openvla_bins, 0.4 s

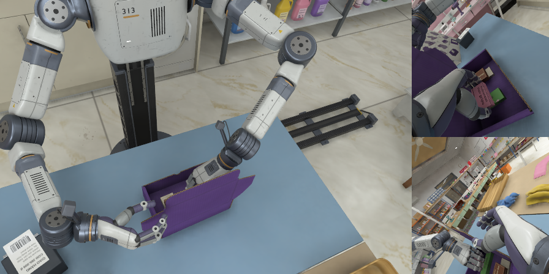R -120 182 792, 72 -43 54, 65 68 -34, 30, tips 15 25 125, 21 69 125, 4 69 126, -13 69 121, -27 72 110. L -11 153 1051, -9 57 81, 89 -32 32, 60, tips 15 -9 124, 21 -84 125, 4 -84 125, -13 -84 121, -28 -81 109. Base. Camera 1856, 9 -57 -81

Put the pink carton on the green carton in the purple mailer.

128 128 128 128 128 128 79 128 128 128 128 128 128 128 128 128 128 128 128 128 128 128 129 152 148 128 128 128 120 128 128 128 128 128 128 128 128 128 128 128 128 128 128 128 128 128 128
